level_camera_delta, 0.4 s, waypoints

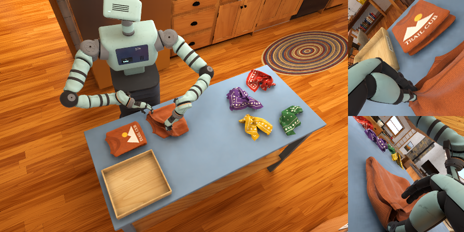R -131 1211 860, 46 88 -10, 86 -47 -19, 45, tips 13 11 104, 18 68 105, 4 68 106. L 9 1166 716, 8 100 5, 80 -9 59, 0, tips 12 -35 105, 19 -42 106, 4 -38 104. Base. Camera 2098, 2 82 57, 100 -3 0

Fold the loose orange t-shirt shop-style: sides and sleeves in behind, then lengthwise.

R480493506500511500501t500500500m499500499 L500500500500500500501t503477490i497515493m501504498 B500500500
